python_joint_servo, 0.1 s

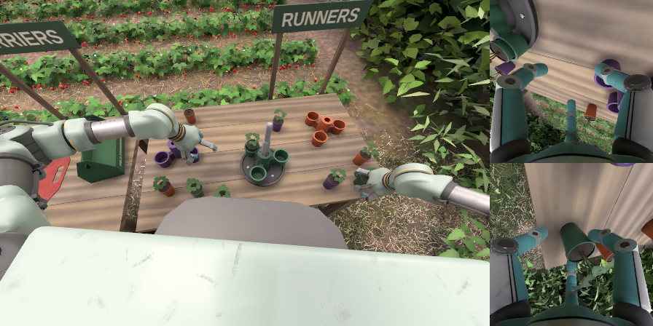R joints 37 74 -76 108 52 -56 83, 415 -452 53, 39 -9 -92, 89 -20 40, 67, tips 0 -49 146, 33 19 148, -33 19 148. L joints 62 53 -86 113 76 -67 41, 485 198 129, 30 -28 -91, -67 61 -41, 81, tips 0 49 147, 42 -24 147, -42 -24 147. Torso joints 475. Base. Camera 92 4 714, 50 4 -87, 7 -100 0
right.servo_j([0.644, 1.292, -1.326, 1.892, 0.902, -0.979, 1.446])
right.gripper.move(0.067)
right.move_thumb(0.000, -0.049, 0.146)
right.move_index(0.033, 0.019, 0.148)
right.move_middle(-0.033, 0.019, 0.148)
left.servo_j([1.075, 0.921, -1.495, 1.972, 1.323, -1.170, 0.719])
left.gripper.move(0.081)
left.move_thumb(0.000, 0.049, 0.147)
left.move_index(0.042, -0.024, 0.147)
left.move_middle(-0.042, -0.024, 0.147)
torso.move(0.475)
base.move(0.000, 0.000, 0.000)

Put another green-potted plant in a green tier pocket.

right.gripper.move(0.048)
right.move_index(0.023, 0.013, 0.147)
right.move_middle(-0.023, 0.013, 0.147)
left.gripper.move(0.082)
left.move_index(0.042, -0.025, 0.147)
left.move_middle(-0.042, -0.025, 0.147)
